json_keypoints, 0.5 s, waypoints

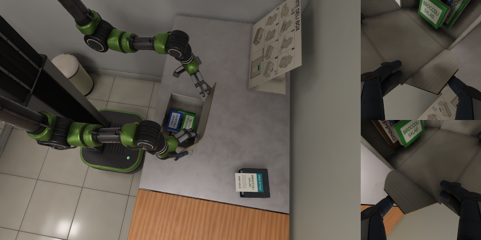R 611 -162 205, 67 38 -64, 27 68 69, 78, tips 0 -48 145, 12 47 146, -12 47 146. L 638 90 204, 57 -51 -64, -12 72 -68, 77, tips 0 48 146, 12 -47 146, -12 -46 146. Base. Camera 625 -376 1084, -7 33 -94, 99 15 -2
{"right": {"points": [531.3, -208.3, 281.2, 598.3, -195.4, 170.9, 624.5, -129.2, 238.2], "thumb": [0.0, -48.2, 145.4], "index": [11.5, 46.7, 146.2], "middle": [-11.5, 47.0, 146.2]}, "left": {"points": [569.4, 151.2, 281.4, 632.0, 124.7, 171.2, 643.4, 54.3, 237.6], "thumb": [0.0, 48.5, 145.7], "index": [11.5, -46.5, 146.5], "middle": [-11.5, -45.7, 146.4]}, "base": [0.0, 0.0, 0.000]}

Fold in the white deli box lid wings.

{"right": {"points": [531.1, -217.6, 282.3, 586.7, -179.2, 171.7, 632.2, -142.8, 250.6], "thumb": [0.0, -47.7, 145.4], "index": [11.5, 47.1, 146.2], "middle": [-11.5, 47.1, 146.2]}, "left": {"points": [571.2, 160.3, 283.5, 617.9, 111.7, 173.0, 654.1, 66.5, 250.7], "thumb": [0.0, 47.5, 144.7], "index": [11.5, -46.4, 146.5], "middle": [-11.5, -47.1, 146.5]}, "base": [0.1, 0.0, 0.000]}
